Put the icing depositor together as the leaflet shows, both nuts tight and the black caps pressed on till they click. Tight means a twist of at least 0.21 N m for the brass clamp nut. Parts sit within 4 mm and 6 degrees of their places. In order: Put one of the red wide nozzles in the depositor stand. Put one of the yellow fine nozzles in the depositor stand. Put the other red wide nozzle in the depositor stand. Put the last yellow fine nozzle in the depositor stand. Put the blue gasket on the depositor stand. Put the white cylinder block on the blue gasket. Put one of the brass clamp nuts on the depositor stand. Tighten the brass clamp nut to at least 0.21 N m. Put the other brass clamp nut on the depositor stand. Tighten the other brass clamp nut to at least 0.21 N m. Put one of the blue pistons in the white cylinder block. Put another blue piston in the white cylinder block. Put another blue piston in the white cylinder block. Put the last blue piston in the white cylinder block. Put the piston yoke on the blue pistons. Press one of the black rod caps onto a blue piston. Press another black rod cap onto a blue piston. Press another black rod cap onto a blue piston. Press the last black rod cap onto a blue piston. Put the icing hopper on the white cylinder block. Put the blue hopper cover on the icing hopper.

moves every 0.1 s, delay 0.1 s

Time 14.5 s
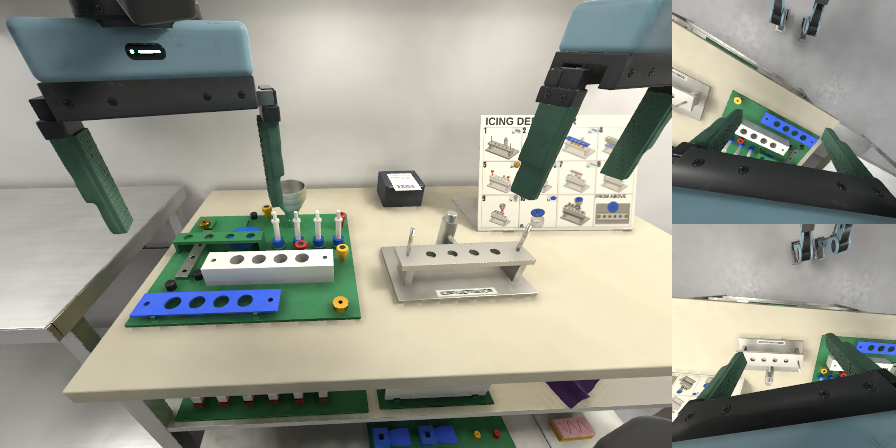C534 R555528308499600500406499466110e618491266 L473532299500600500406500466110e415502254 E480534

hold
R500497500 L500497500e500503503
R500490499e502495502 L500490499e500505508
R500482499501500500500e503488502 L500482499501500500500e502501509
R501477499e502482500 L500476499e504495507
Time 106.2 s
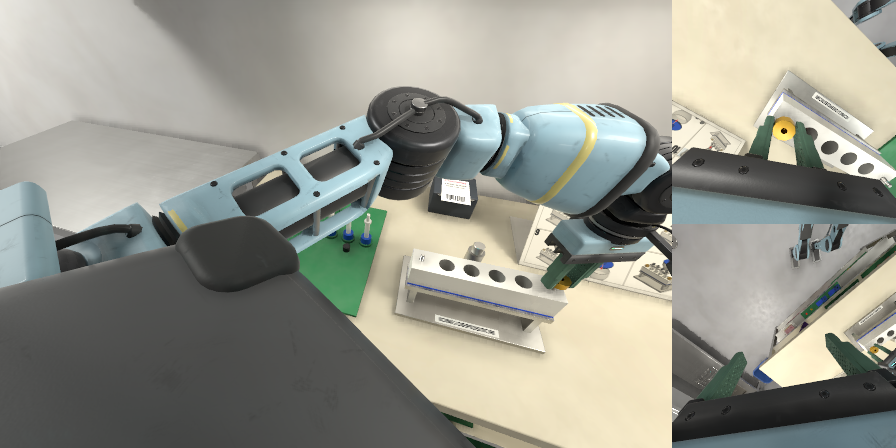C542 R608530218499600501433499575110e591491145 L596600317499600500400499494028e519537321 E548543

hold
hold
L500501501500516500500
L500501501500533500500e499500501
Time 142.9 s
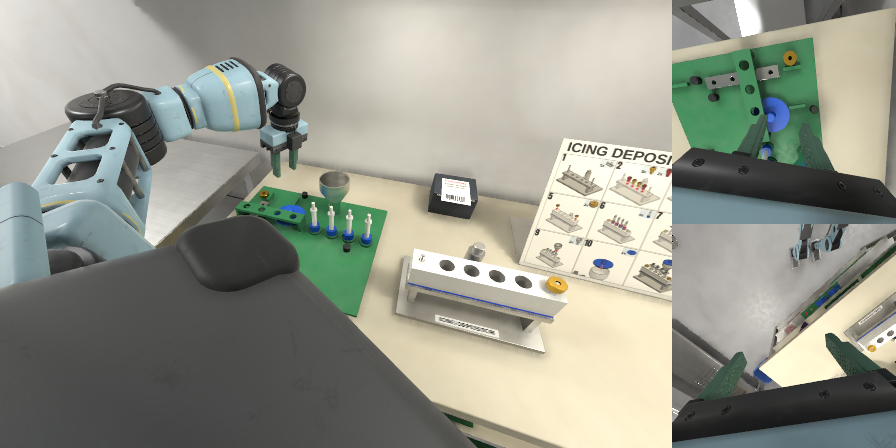C542 R608530219499600501433499575110e591491145 L464599408486599507564504577045e420543347 E548543

L461520526503488500500
L466526524503490500500
L474532518502492501497
L483535513501495501500
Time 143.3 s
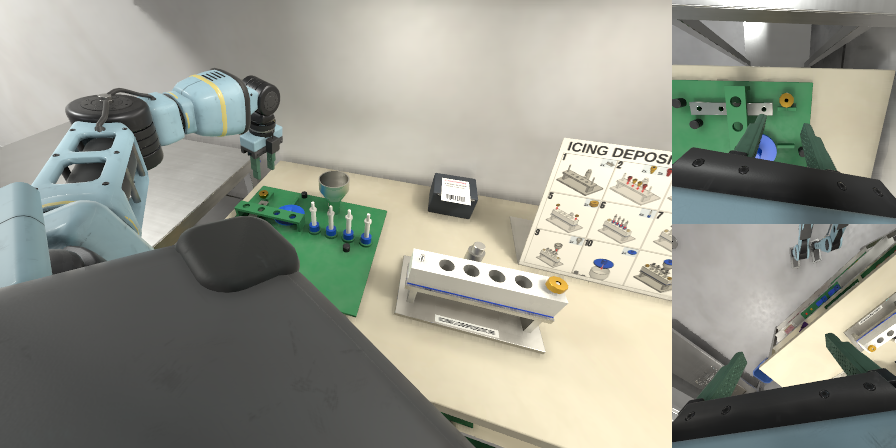C542 R608530218499600501433499575110e591491145 L447608419485599508549501587049e419545346 E548543

L492530507501497500500
L497521502
L499511500
L500503500
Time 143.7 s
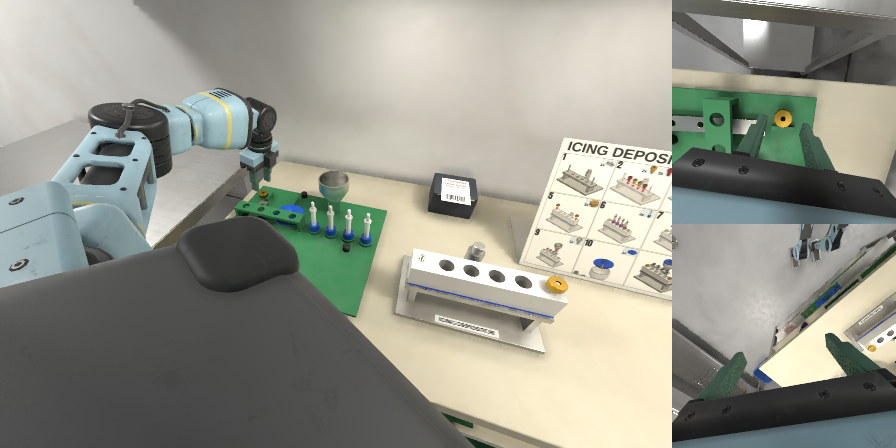C542 R608530218499600501433499575110e590491145 L443620421484598508546500589046e421548348 E548543

hold
hold
L499507501
L498514501
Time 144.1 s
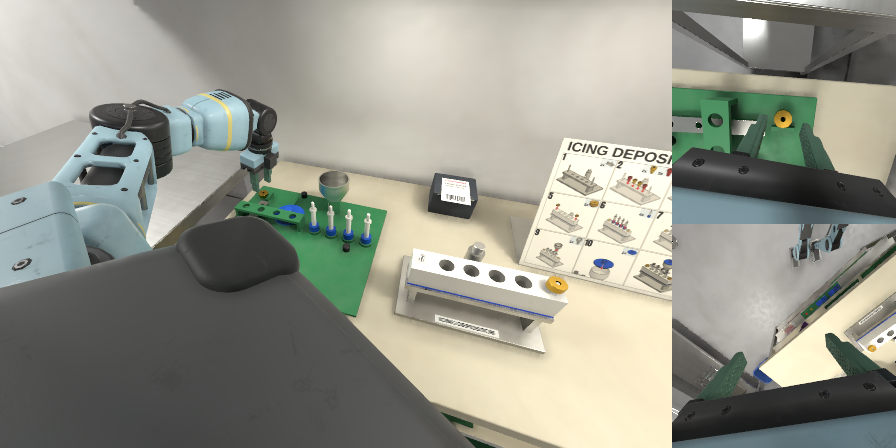C542 R608530218499600501433499575110e590491145 L443621422484598508546500589046e422549348 E548543

L497516501
L497516501
L498515501
L499512501
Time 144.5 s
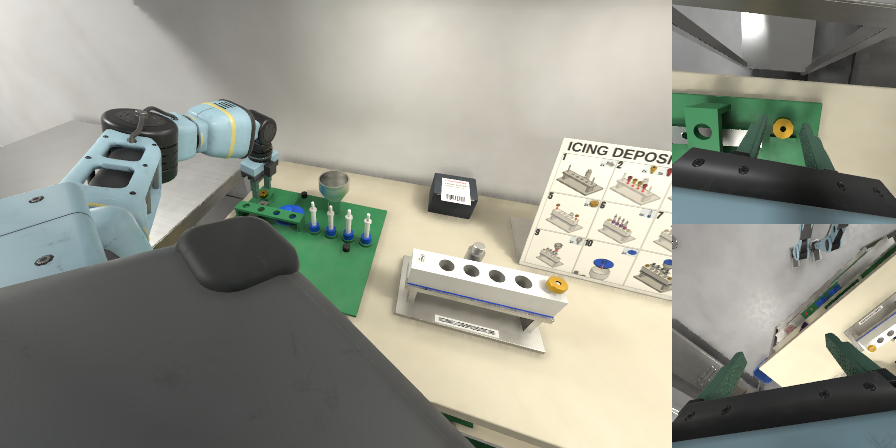C542 R608530218499600501433499575110e591491145 L442628422484598508546500589046e424551349 E548543

L499506501
hold
hold
L500500500500500500471
hold
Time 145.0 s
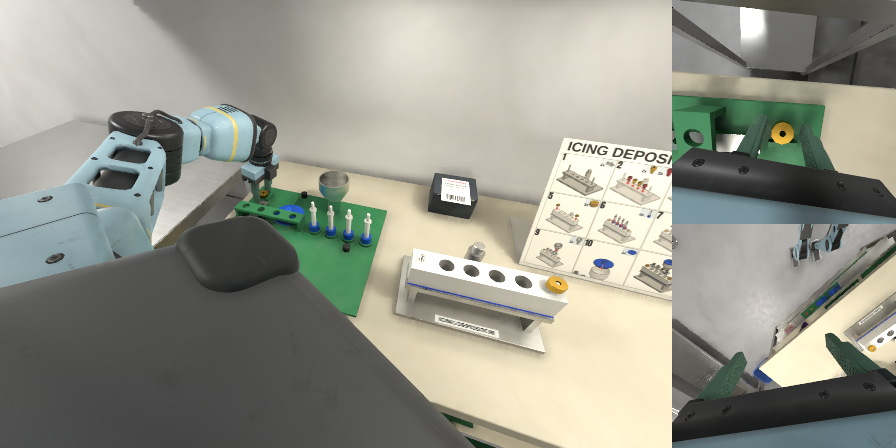C542 R608530218499600501433499575110e591491145 L442630422484598508546500589045e424552349 E548543

hold
hold
hold
hold
L500490500
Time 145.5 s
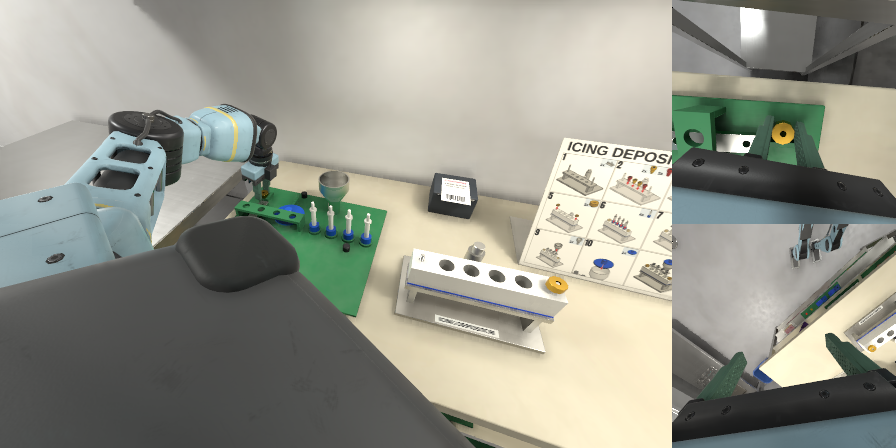C542 R608530218499600501433499575110e591491145 L442630422484598508546500589029e424552349 E548543

L500477500e494489498
L500465499
L502459497
L511460490500497500500
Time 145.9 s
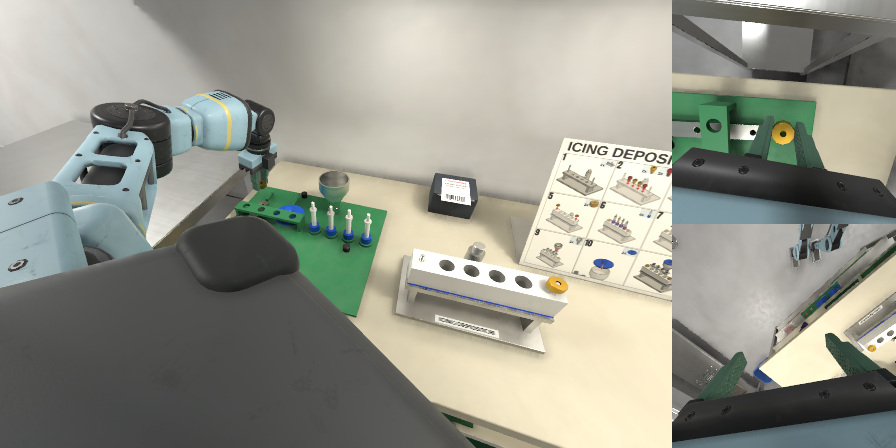C542 R608530218499600501433499575110e591491145 L442618422484598508546500589029e422548348 E548543

L522465481500494500500
L530473473499492500500
L534481469499491500500
L536487467499491500500
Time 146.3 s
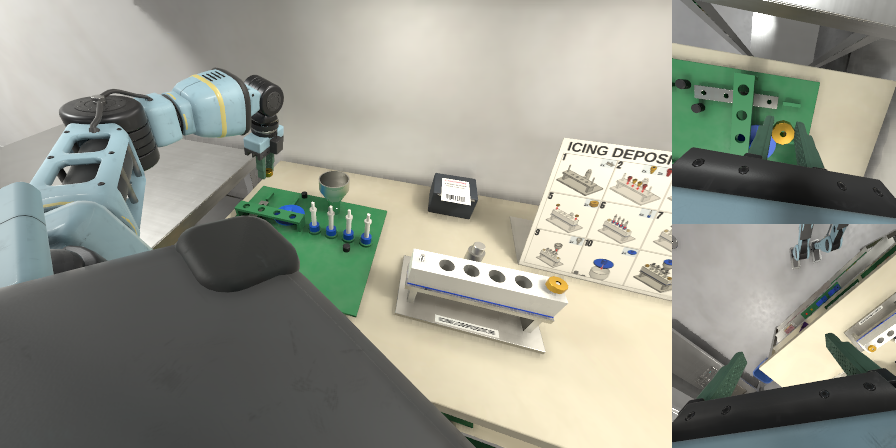C542 R608530219499600501433499575110e591491145 L452604413484598507537500593029e417545346 E548543

L537490466499491499500e502495501
L538493466499490499500e505494502
L539494466499490499500
L538495465499490500500
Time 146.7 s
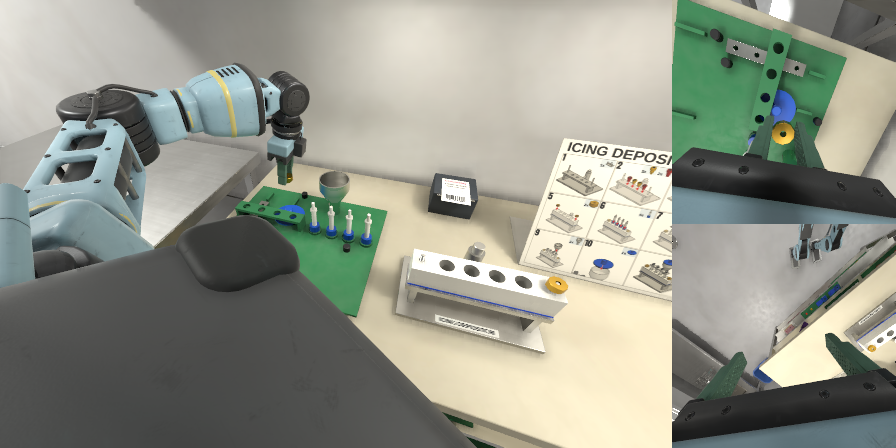C542 R608530219499600500433499575110e591491145 L471600396484599504522500598029e418543346 E548543

L539495465500490500500
L538495466500491499500
L538495466499491499500e520492507
L538495466499490500500
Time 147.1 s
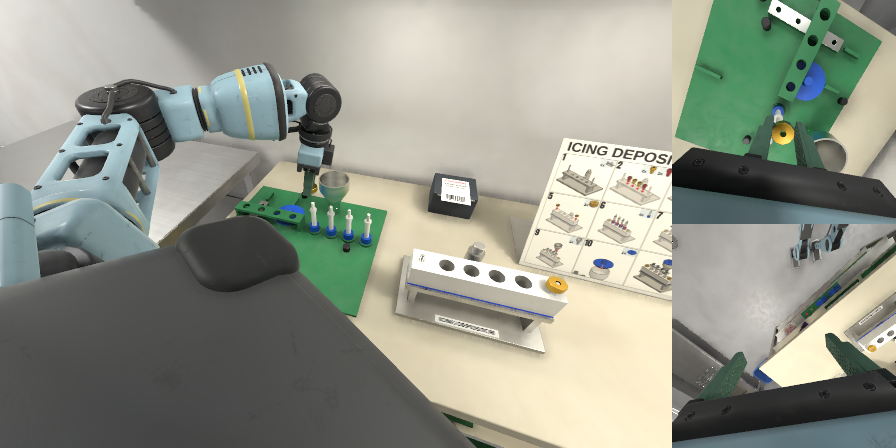C542 R608530219499600501433499575110e591491145 L485598383484599502509499600029e423542348 E548543

L538494466499490500500
L537495465499490500500
L537495466500490500500
L538495466500491500500e531492505
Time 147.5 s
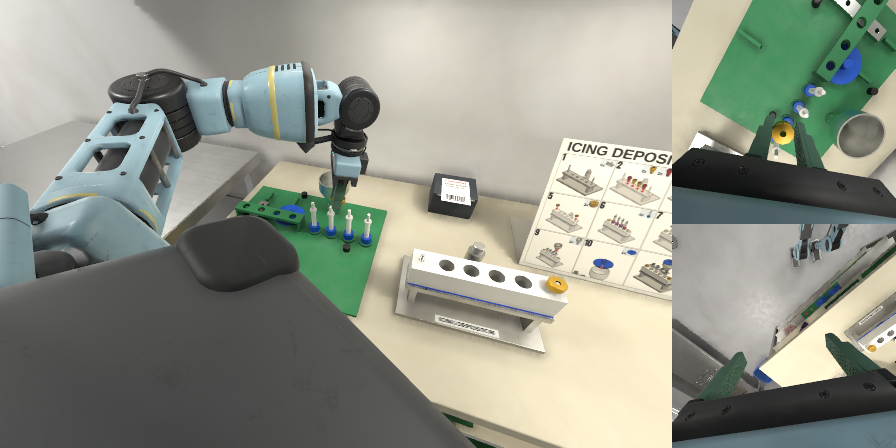C542 R608530219499600501433499575110e591491145 L502595368483599499493500600029e434539351 E548543

L538495466500491500500e534492504
L538495466500490500500e534491502
L537496466499490500500
L537496466499490500500
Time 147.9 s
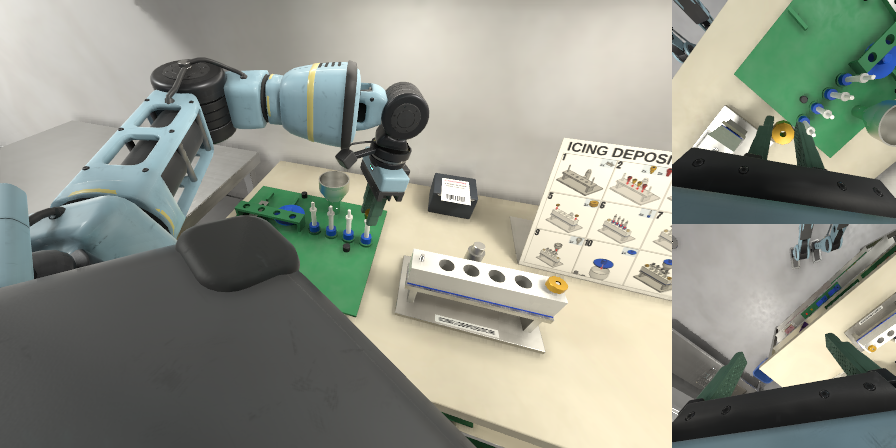C542 R608530219499600501433499575110e591491145 L521593351483599497477499597029e453535353 E548543

L537498466500491500500
L535499469500492500500
L531502472499492500500e532497495
L522506480500494500500e522499496
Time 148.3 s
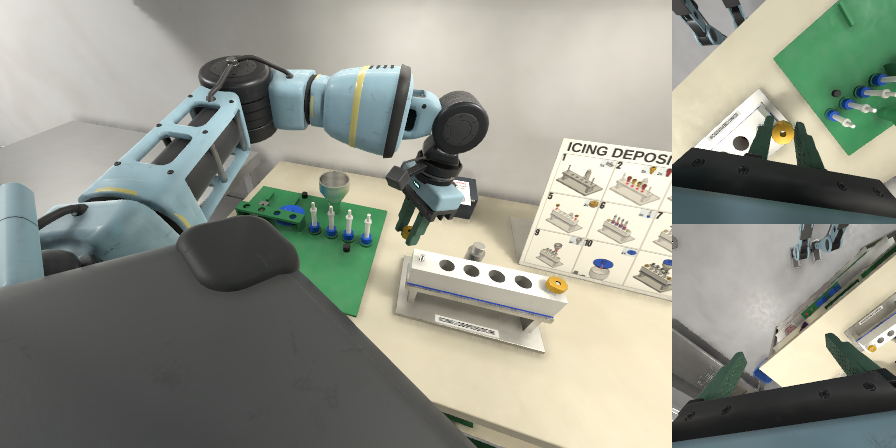C542 R608530219499600501433499575110e591491145 L535593338483598494465499594029e465534352 E548543

L513507488500496500500e514501497
L507505495
hold
hold
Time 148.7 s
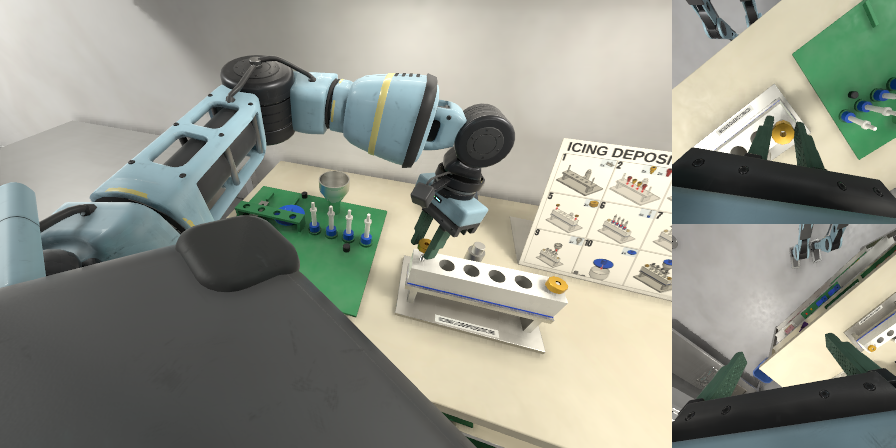C542 R608530219499600501433499575110e591491145 L540595333483598493460499592029e473534351 E548543

hold
L499504499500500499500
L499508498
L500509498
L500508500
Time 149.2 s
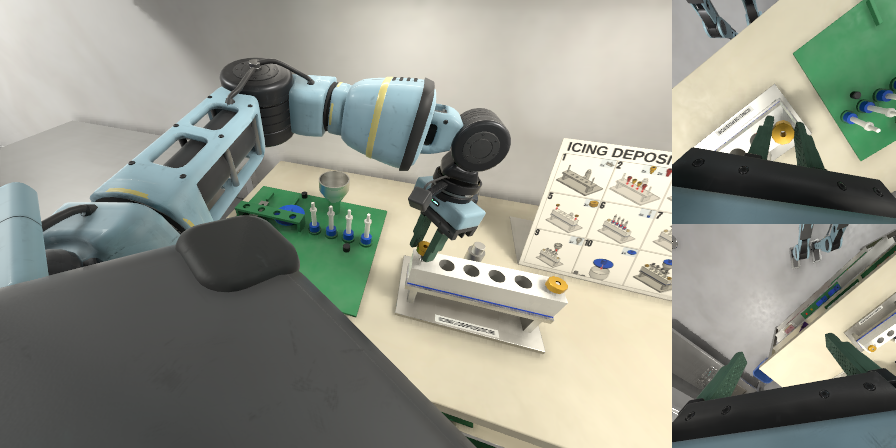C542 R608530219499600501433499575110e591491145 L540597333484598493461500592029e473535351 E548543

L500508500
L500508500
L500505500
hold
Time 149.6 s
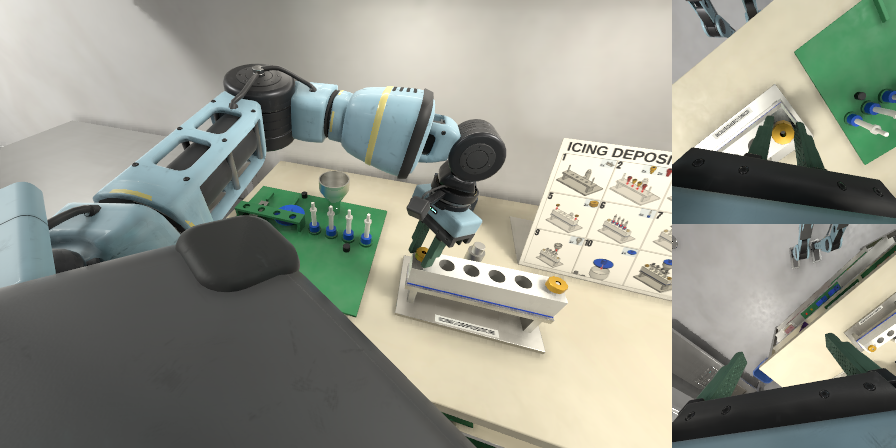C542 R608530219499600501433499575110e591491145 L540600333484598493461500592029e473537351 E548543

hold
L500504500500500500515
L500504500500500500512
hold
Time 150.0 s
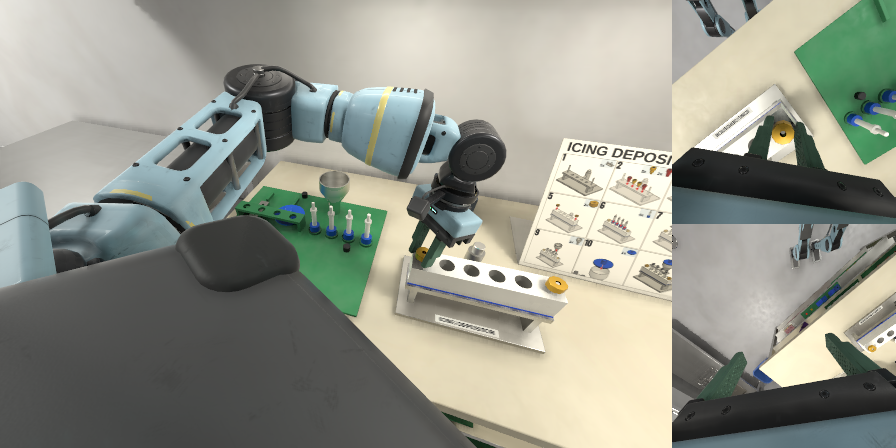C542 R608530219499600501433499575110e591491145 L540601333484599493461500592035e473537351 E548543

hold
L500499500
hold
hold
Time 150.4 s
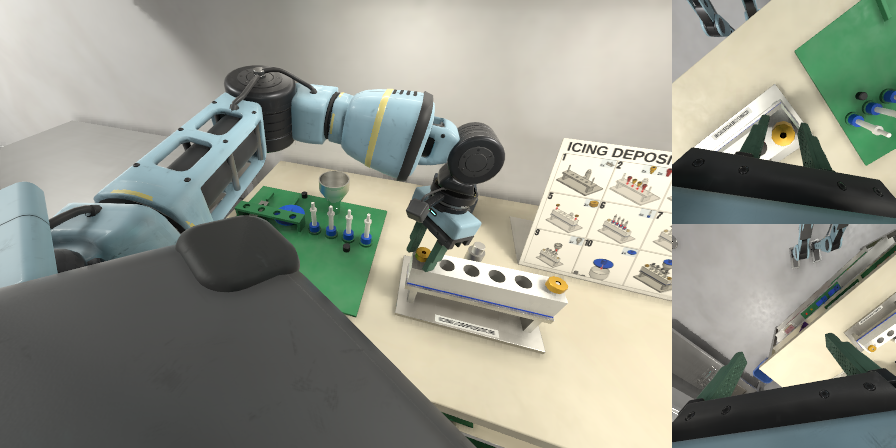C542 R608530219499600501433499575110e591491145 L540601333484599493461500592041e473537351 E548543

L500492500500499500500
L500485500501498499500
L501488500502494498500
L501495501503489497500
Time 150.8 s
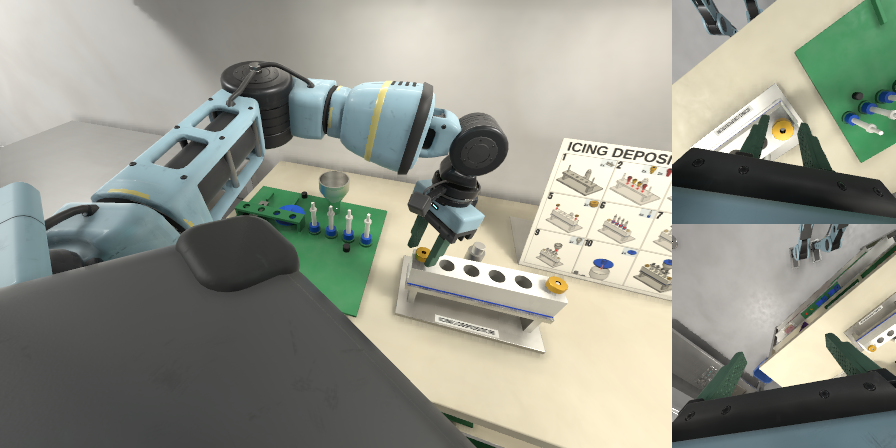C542 R608530219499600501433499575110e591491145 L540597333486599494456499590041e472535351 E548543

L501499501503487496500
L502499501503486496500
L502498501504485496500e493495501
L502498500503485495500
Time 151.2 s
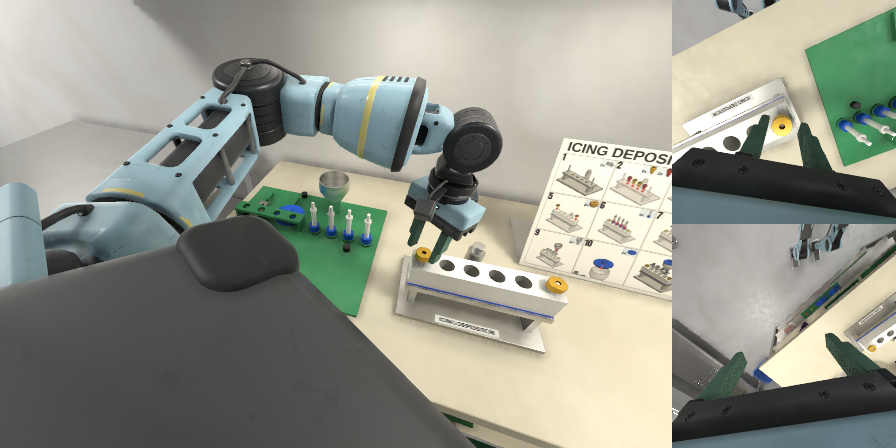C542 R608530219499600501433499575110e591491145 L541596333492600497440498580041e470535352 E548543

L502499500502487496500
L501499501502489496500
L501499501502491497500
L501499500501494498500
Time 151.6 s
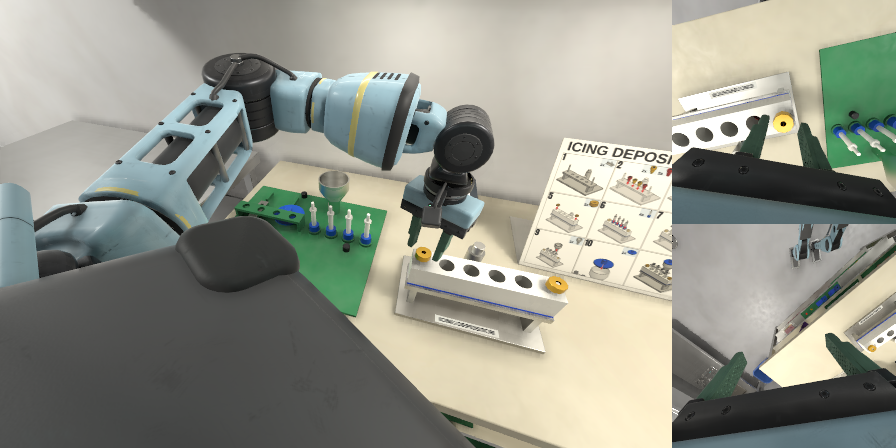C542 R608530218499600501433499575110e590491145 L541596333499600500426499567041e467533352 E548543

hold
L500500500500499500500
hold
hold
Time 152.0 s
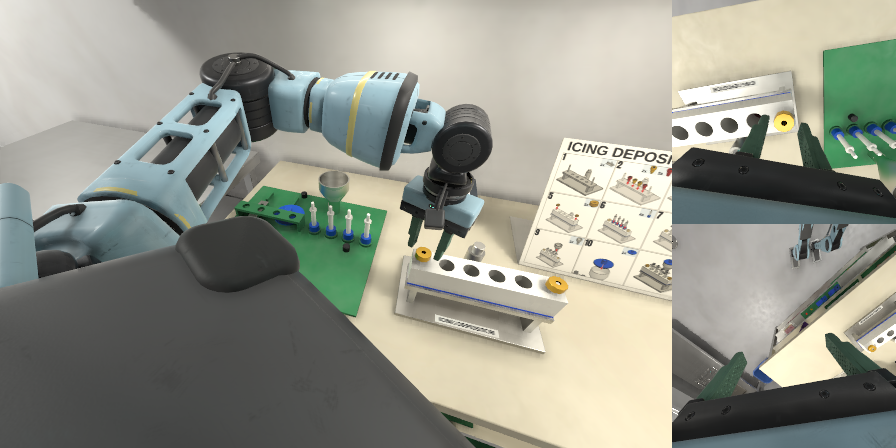C542 R608530218499600501433499575110e590491145 L542595333500600500423500564041e466533352 E548543

L500506500
L500511500
L500512500
L500510500
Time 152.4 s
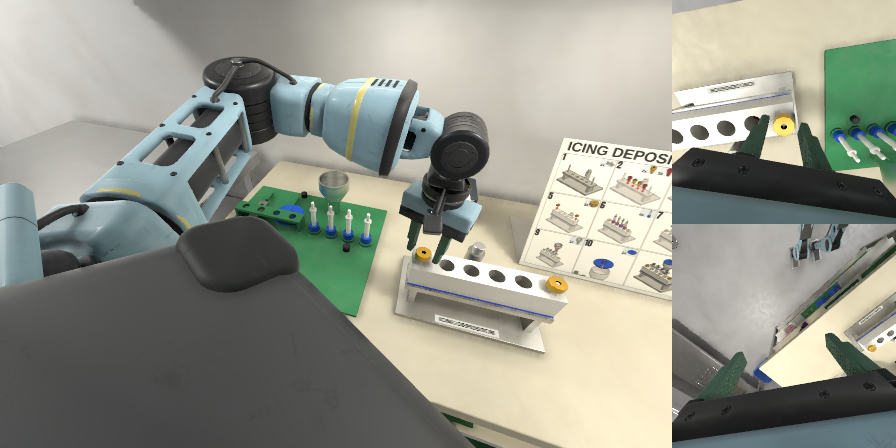C542 R608530218499600501433499575110e590491145 L541599333500600500423500564041e467534352 E548543

L500506500
hold
hold
L500500500500500500476
hold
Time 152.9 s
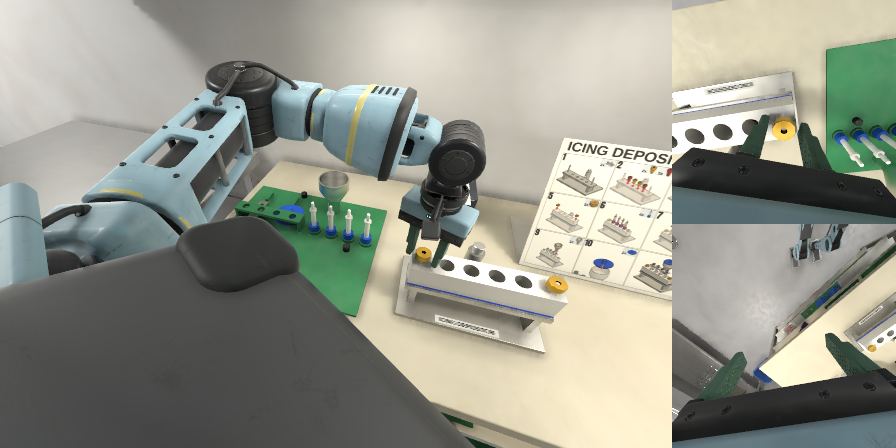C542 R608530218499600501433499575110e590491145 L542601333500600500423500564041e467536352 E548543

hold
hold
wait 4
L500500500500517500500e499498500
L500501500500535500500
